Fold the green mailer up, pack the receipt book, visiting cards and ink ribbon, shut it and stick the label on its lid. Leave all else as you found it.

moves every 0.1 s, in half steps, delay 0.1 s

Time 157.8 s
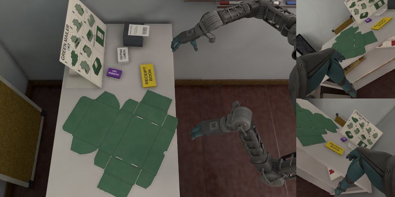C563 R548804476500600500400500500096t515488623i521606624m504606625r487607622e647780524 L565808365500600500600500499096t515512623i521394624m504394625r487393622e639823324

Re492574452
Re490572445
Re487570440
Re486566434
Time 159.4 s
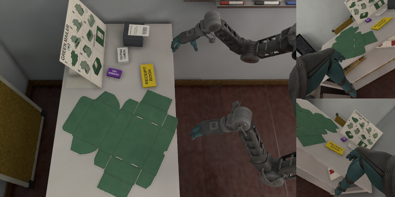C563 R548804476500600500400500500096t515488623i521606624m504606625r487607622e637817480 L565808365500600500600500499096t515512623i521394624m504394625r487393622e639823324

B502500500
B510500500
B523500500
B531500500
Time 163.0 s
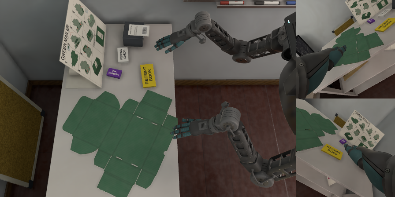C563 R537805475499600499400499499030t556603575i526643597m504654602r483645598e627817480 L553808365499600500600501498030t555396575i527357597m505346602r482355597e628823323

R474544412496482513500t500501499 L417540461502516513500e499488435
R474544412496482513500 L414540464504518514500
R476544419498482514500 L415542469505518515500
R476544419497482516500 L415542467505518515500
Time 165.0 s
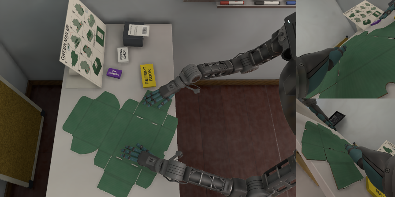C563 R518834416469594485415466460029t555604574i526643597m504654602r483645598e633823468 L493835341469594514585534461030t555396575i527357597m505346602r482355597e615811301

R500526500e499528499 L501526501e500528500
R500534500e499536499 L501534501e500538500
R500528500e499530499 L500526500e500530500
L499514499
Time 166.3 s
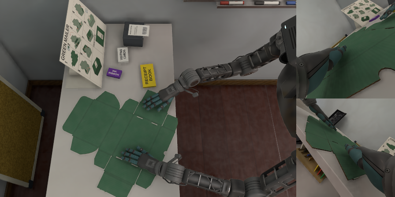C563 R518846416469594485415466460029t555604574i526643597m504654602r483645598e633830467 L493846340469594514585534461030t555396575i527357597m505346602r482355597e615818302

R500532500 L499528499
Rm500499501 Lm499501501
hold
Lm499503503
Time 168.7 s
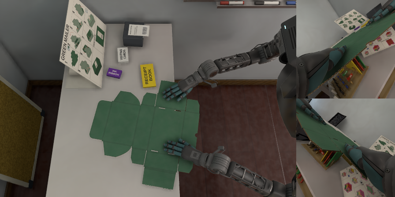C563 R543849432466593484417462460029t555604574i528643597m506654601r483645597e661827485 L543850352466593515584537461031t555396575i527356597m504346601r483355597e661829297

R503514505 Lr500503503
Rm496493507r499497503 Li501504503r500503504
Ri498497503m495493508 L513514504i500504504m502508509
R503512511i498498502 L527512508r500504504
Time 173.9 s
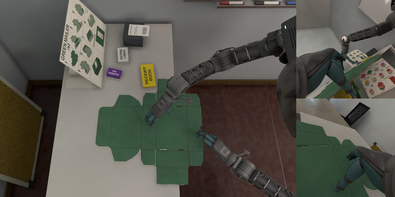C563 R516825390499600499422498438096t518490624i521607624m504607625r488608621e598809462 L567829364435556552544583465096t515512623i521398625m504393625r487393622e678810274

hold
hold
hold
R501506501t500508501i500496501m500494500r500494500e500498508 L493506505t500489501i500510500m500512500r500512500
R504514501i500495501e501496514 L485510508500498500500
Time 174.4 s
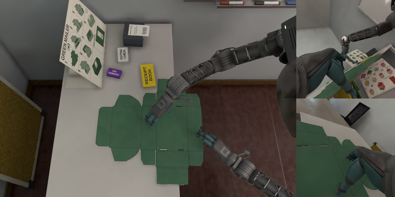C563 R516825390499600499422498438096t515488623i521605624m504606625r488607621e598809462 L567829364435556552544583465096t515512623i521398625m504394625r487394622e678810274

R504518504i500493501m500494500r500494500e500496518 L479512508t500486500i500510499m500512500r500511500
R504518504t500505501i500497500m500498500r500496500e501498517 L481510507t500494500i500500499m500501500r500505500
R501516501t500513502i500493501m500496501e502500510 L483510501t500486501i500505501m500505500r500507500
R501516496t500500501i500499500m500497500 L484510497t500496500i500504500m500505500r500503500
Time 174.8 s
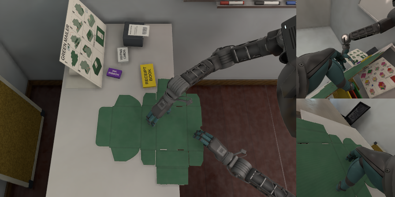C563 R516829390499600499422498438086t515498624i521598626m504600625r488599621e598808465 L563831365435556551544583466075t515497624i521408625m504406625r488408622e675813276

R500518497t500496500 L487510496t500498500r500504500
R500518497 L489508498t500497500m500501500
R500516500t500498499 L490508499t501480498i500509500m500506500
R500516497 L489508498t500501500i501500500m500502500
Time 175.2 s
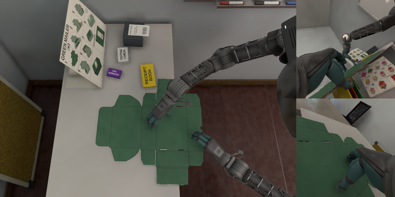C563 R516832390499600499422498438085t515497625i521597626m504597625r488599621e599809465 L561833364435556551544583466063t515490625i520413625m504411625r488412622e672814276

R500518497500498500500 L487508496t500507500
R500516497 L489508498t499514500m500499500
R501516499 L493506499t500505500
Rm500502501
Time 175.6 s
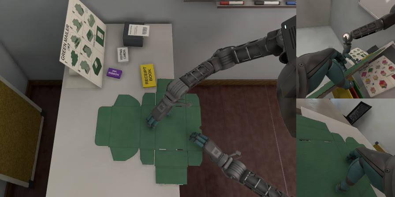C563 R516833389498600499422498437087t516494624i521597626m504595625r488599621e599809465 L558835364435556551544583466065t515493624i521413625m504413625r488413622e670814276

R504514501t499503501m500503501
Rm500504501
Rt499504501
Rm500505501
Rt499504501
Rt499505501m500506501 L503500500
Rt499505500
Rm499507501
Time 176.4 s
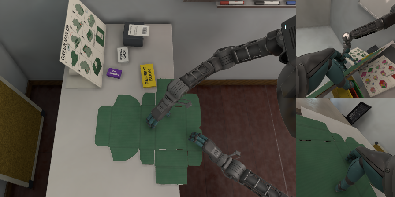C563 R516833389498600499422498438086t515495625i521597626m504595625r488599621e599809465 L558835364435556551544583466065t515494625i521413625m504413625r488413622e669814276

hold
Rt499505501
Rm500507500
R501520501 L500498497
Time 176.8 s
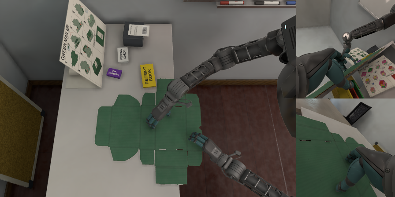C563 R516833389498600498422497437086t515495624i521597626m504596626r488599621e599809465 L558835364435556551544583466065t515494625i521413625m504413625r488413622e670814276

R501526501t499506501 L497496497
R503530500m500505500 L500484497
R504530501 L504468498499500499500
Rt498508502 L504452498494500495500
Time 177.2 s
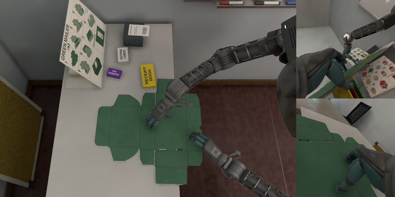C563 R516833389498600498422497437089t515493624i521597626m504597625r488599621e599809465 L558833364435556551544583466066t515494625i521413625m504413625r488413622e669814275

Rt498509502 L496444502492500491500
Rt499510501 L483442504491500489500t499498500
Rt499510501 L472446504489500488500t499496500
L462452504489500488500t499494500
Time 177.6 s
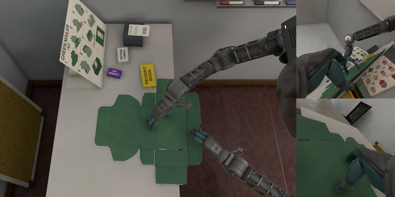C563 R516833389498600499422498438088t515494624i521597626m504598625r488599621e599809464 L556823364439563548549578461070t516498624i521413625m504413625r488413622e670815276

Rt499510501m500505501 L455460503489500488500t499493500e444522517
Rt499510501 L449470503489500488500t498491500
Rt498510501 L445482505489500488500t498490500
L442494505491500486500t498489500
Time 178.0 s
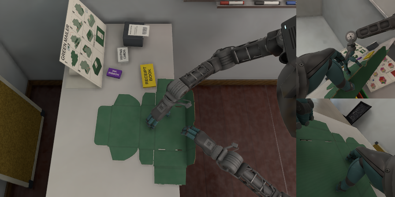C563 R516833389498600499422498438088t515495624i521597626m503600625r488599621e599809464 L548816365445571543556570456070t516498624i521413625m504413625r488413622e660819280

Rt498510502m501502502 L439506505489500488500t498489500
L448512504492500491500t498489501
L465514503495500493500
Rt499508501m502502500 L480512501497500497500t498490501
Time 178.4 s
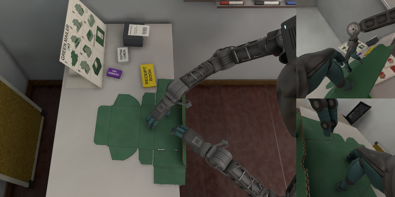C563 R515833389498600499422497438087t515496625i521597626m503600626r488599621e599809465 L537817366451578539561563452066t515494624i521413625m504413625r488413622e646820282

Rt500511501i500496501m501498500
Rt500519501i500491501m501495500
Rt500526501i500487501m501493500 L500506500500500500500
Rt500523501i500491500 L500506500t498494499
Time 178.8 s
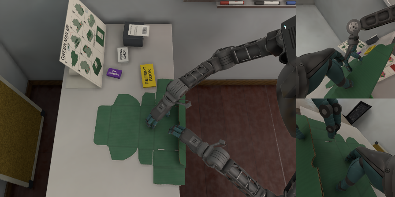C563 R515833389498600499422498438085t515496624i521593626m503600625r488599621e599809464 L535817366452579538562562451063t515491625i521413625m504413625r488413622e643820283

Rt500518501i500495500m501495500 Lt498495499
R506532503t500511501i500499500 Lt498496499
Rt500505500i500502500m500499500
Rt500502500i500504500m500501500 Lt498497500e510516522
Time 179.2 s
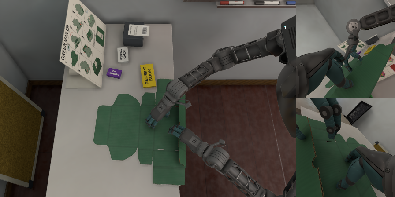C563 R515833389499600499422499437076t515501625i520590626m504595625r488599621e599809464 L535818366452579538562561451062t515490624i521413625m504413625r488413622e643820283

Rt500501500 Lt498498500e518530546
Rt500500501i501506499 L500506500e523538561
Rt500499500m500501500 Lt498499500e522536565
Le521536570
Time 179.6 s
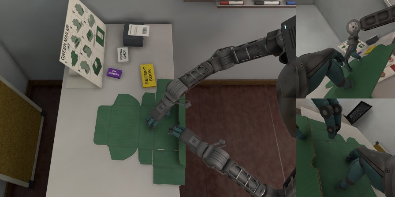C563 R515833389499600499422499437080t516499625i521594626m504595625r488599621e598809464 L535817366452579538562562451063t516491624i521413625m504413625r488413622e645824290

Rt500499500i500501500 Lt497499500e520532574
Ri500501500 Le518528573
Rm500502501 Lt496500500
Le505506521
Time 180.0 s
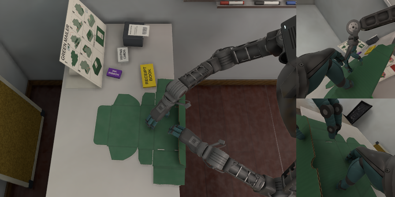C563 R515833389499600499422499437081t516499625i521596625m504594625r488599621e598809464 L535817366452579538562562452064t516492625i521413625m504413625r488413622e649831304

hold
hold
Lt496500499
hold
R512530505 L509498492t499497500i500503500m500501500r500503500
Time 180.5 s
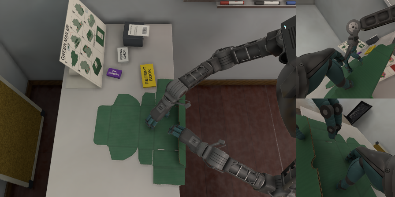C563 R515833389499600499422499437081t516499625i521596625m504594625r488599621e598809464 L535817366452579538562562452064t515492624i521413625m504413625r488413622e650832307

R513530504500498500500 L520480478499504499500t500488500i499508500m500504500
R516528503500496500500 L529466467499506499500t500480499i499511500m500506500
R516526503i500501500 L532458464499508499500t499501500i500499500m500501500
R517518502499496501500t499497499m501502500 L519466466499508499500t498508500
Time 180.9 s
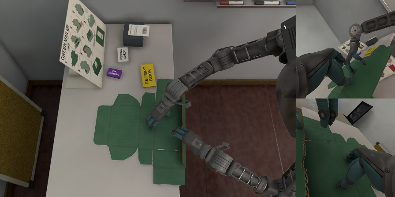C563 R515833389499600499423499436080t515500625i521596625m503595625r488599621e598809464 L539812361453579539561561450046t517480624i521422625m504418625r488415622e650831303

R516506503 L495482469499512499500
R516496501497502500500 L471498469499516499500
R514486499499512501500t501497500 L454504470499518499500t500501500e449478473
R517482493499522501500t501498500 L446504470500520500500e445478480
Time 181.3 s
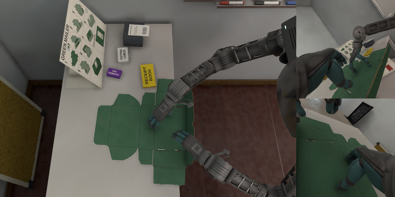C563 R518833389499600499423499437084t514498624i521597625m504597625r488599621e599810465 L537809355457580542557560443060t515491624i521416625m504416625r488415622e646827295

R525484490499530501500 L443506471500520500500e443478486
R529488488499534501500 L446508470499520499500
R532488488499536501500e508510491 L447508469499518499500
R529490488501538501500e499500499 L444506469500518500500
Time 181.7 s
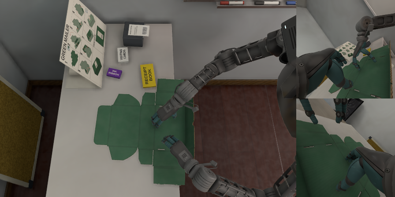C563 R523830387498600498411497454085t515496624i521597625m504597625r488599621e602812464 L526809349464580547549559436060t515491624i521416625m504416625r488415622e634822292

R531490490501538501500e498498496 L443506471500518500500
R531494490500538500500e503506484 L445506472500518500500
R529502488499534501500 L446506470499518499500
R524518492500528500500 L446508470499518499500
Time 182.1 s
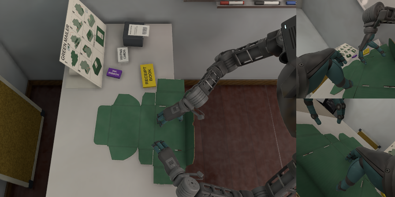C563 R529828385497600499402497479085t515496624i521597625m504597625r488599621e602813462 L515810343470580552540560430060t515491624i521416625m504416625r488415622e621817292

R514534494500516500500 L444504469499520499500
R506538500 L456504477500516500500
R501524501 L478502488
hold
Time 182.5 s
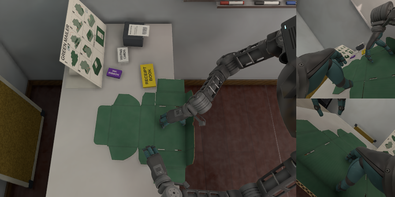C563 R531833384497600499401496489086t515496624i521597625m504597625r488599621e605816460 L505811338477580555532559426060t515491624i521416625m504416625r488415622e608809294

hold
hold
R503506500502500510500 L488506495503504503500
R506506500501500520500 L477510493507510504500
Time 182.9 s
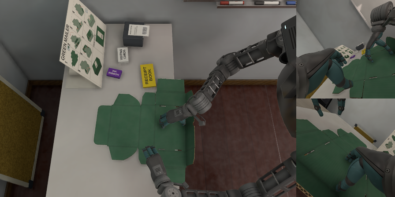C563 R532833384496600499401496489086t515496624i521597625m504597625r488599621e605816460 L505811338477581555531559426060t515491624i521416625m504416625r488415622e607809294

R508508500500500524500 L470514492510514504500
R507512501500500524500t500502501m500500501 L471514490511514502500
R507514501500500524500 L471518490513512504500
R507516501501500525500t500503501m500501501 L472522489513512504500
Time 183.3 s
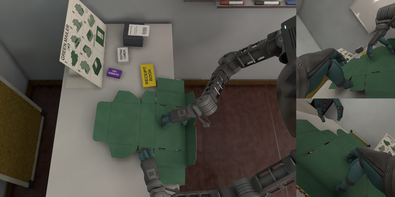C563 R532833384480598499402480490087t515494624i521597625m504596625r488599621e608818463 L500814336480576562523565428060t515491624i521416625m504416625r488415622e600804298

R507518501501500520500 L480528495513510504500
R506520503501498514500t501504500m500502500 L487532499513506504500
R503520503500498508500t501504500m501502500 L496540504513502504500
Rm501503500 L501542511513502504500
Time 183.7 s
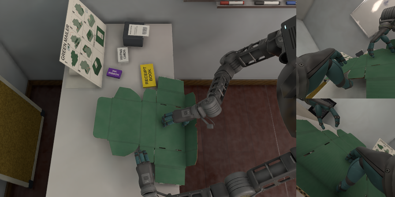C563 R533832384468595499406468490087t514494624i521597625m503596625r488599621e611820465 L496819336482568571517573434060t515491624i521416625m504416625r488415622e592795303

R499520501501500501500t501505501m501502501 L503532530509500502500
L501514541504500501500
L503506530
L501500511
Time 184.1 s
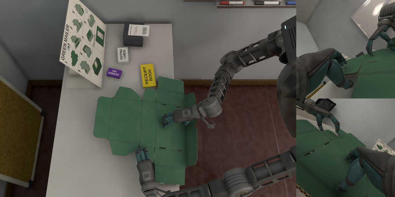C563 R533832384468595499406468490087t514495624i521597625m504597625r488599621e611820466 L496824342481564574515577438060t515491624i521416625m504416625r488415622e590795306

Rt502505501
hold
hold
Rt502506501m501502500
hold
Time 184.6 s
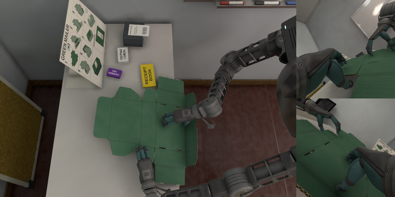C563 R533832384468595499406468490087t514495624i521597625m504597625r488599621e611820466 L496824343481564574516577438060t515491624i521416625m504416625r488415622e590796307

L499500499
Rt502506502
Rt502506502
Rt502507502
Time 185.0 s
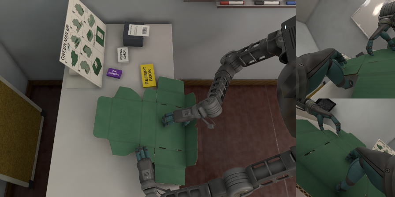C563 R533832384468595499406468490086t515495624i521597625m504597625r488599621e611820466 L496824343481564574516577438060t515491624i521416625m504416625r488415622e590795307

Rm502502501
hold
L501490501t500495500i500505500m500505500r500505500
Rt502507501 L503470505497504500500
L508454509491506498500t500495500i500505500m500505500r500505500
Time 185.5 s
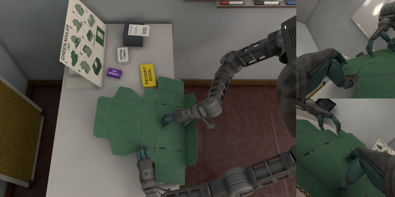C563 R533832384468595499406468490087t515496625i521597625m505598625r488599621e611820466 L496823343482564574516577438055t515488624i521418625m504418625r488418622e590796307

Rt503507500m500501501 L512448513484506497500t500496500i500505500m500505500r500505500
R496522502501500499500 L511462518477504496500t500501500i500505500m500505500r500505500
R494522500501500490500 L504480525470504495500i500505500m500505500r500506500
R492522500502500483500m500500501e488492495 L497496530466504493500i500505500m500505500r500506500
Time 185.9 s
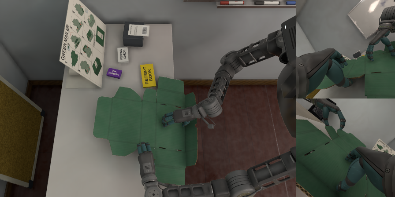C563 R533832384469595499405469490087t515496624i521597625m504599626r488599621e611820466 L498815346486574566515568428047t514487624i521425625m504424625r488424622e593799305

R490522502502500480500m500499500 L495502533463504494500i500505500m500505500r500506500
R493522502500500479500 L493508534463504494500i500505500m500505500r500506500
R493522502500500479500 L493518534463504494500i500505500m500505500r500506500
R495522503500500479500 L492524533463502494500i500505500m500505500r500506500
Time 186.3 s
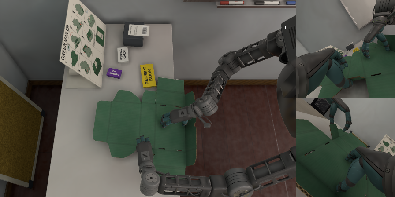C563 R532833384483599499402483490087t514495624i521597625m504598625r488599621e608818463 L497817352492589546515546413044t514489624i521431625m504431625r488432622e590795306

R496522502502500477500t504508502m500499501 L492528533463502494500i500505500m500505500r500506500
R496522502500500482500t504509502 L493524526466502493500i500505500m500505500r500506500
R499520501499500489500m500499501 L496516513473502492500i500505500m500505500r500506500
R503520503500502494500 L501508501477502490500i500505500m500505500r500506499
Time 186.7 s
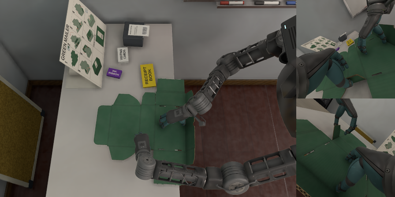C563 R531833384496600499401496489087t515495624i521597625m504597625r488599621e605816460 L496822357497597522515523404038t515490624i521437625m504437625r488440622e586790311

Rt503510502 L503506497478500491500i500505500m500505500r500506499
R503520500503500497500 L500504497478500491500i500505500m500505500r500506500
R501522501501500496500 L501506499478500491500i500505500m500505500
Rt503509502 L501504499480502490500i500505500m500505500r500503500
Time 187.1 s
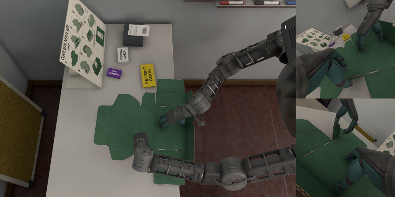C563 R531833384499600500401498489086t515496625i521597625m504598625r488599621e605815459 L496823356504600507516507402030t515489624i521443626m504443625r488447622e583784314

R503522503500500494500m500499501 L501504499480502490500i500506500m500505500
L501502499483500492500t501488499i500503498m500501499r500502500
Rt502508501m499500501 Lt502474496i499509495m500503497
Lt503461489i499515491m500507495
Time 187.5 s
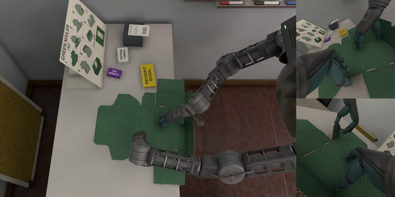C563 R531833384499600499401499489084t516498625i521597625m505597625r488599621e604815459 L496824355509599495516493401019t515483624i521450624m504448625r488450622e580778319

Rt501507500m499500502 Lt504459483i498518489m501510494
Lt503469486i500514492m501507496r501508496
Rt501506500 Lt504466484i500519491m501511496r502510495
Rt501505500 Li498520491m500512496
